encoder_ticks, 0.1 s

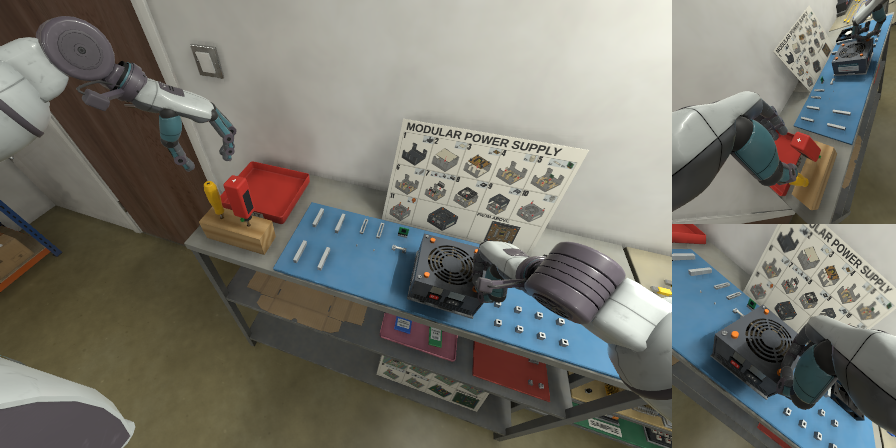R joints 42 59 -48 134 30 -78 58, 525 -203 955, 0 0 -100, 100 9 0, 0, tips 24 49 131, 28 66 135, 9 54 85. L joints 45 80 -24 112 96 -66 -19, 581 420 1145, 0 0 -100, -72 70 0, 58, tips 22 -18 153, 30 -97 154, 6 -97 154. Torso joints 542. Base. Head 14 48. Camera 140 20 1518, 64 16 -75, 25 -97 0
2525,2721,1499,3576,2386,1166,2706,0,24,49,131,28,66,135,9,54,85,2563,2954,1770,3325,3146,1302,1831,58,22,-18,153,30,-97,154,6,-97,154,542,0,0,2048,2211,2597

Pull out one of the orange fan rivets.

2523,2722,1498,3578,2383,1168,2707,0,24,43,133,27,72,135,9,53,89,2562,2956,1770,3326,3147,1303,1831,59,21,-18,153,30,-97,154,6,-97,154,542,0,0,2048,2211,2597
